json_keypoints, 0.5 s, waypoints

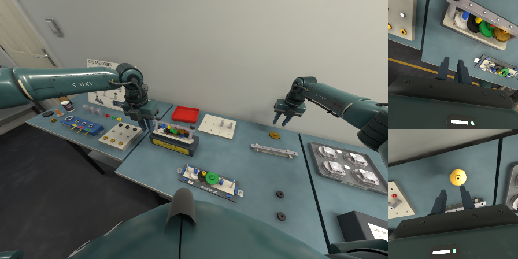R 580 -479 103, 6 -3 -100, -41 -91 0, 33. L 496 154 182, 0 0 -100, -30 -95 0, 21. Base. Camera 111 -6 542, 71 -5 -70, -7 -100 0
{"right": {"points": [572.2, -475.0, 222.2, 590.4, -454.8, 102.4, 568.7, -503.0, 102.6]}, "left": {"points": [496.5, 153.5, 302.2, 490.3, 134.1, 182.1, 502.7, 173.2, 182.2]}, "base": [0.0, 0.0, 0.000]}

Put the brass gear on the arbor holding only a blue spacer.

{"right": {"points": [570.4, -492.7, 158.6, 591.4, -474.2, 38.9, 566.1, -520.6, 39.0]}, "left": {"points": [496.4, 153.4, 301.9, 490.1, 134.1, 181.9, 502.5, 173.2, 182.0]}, "base": [0.0, 0.2, 0.000]}
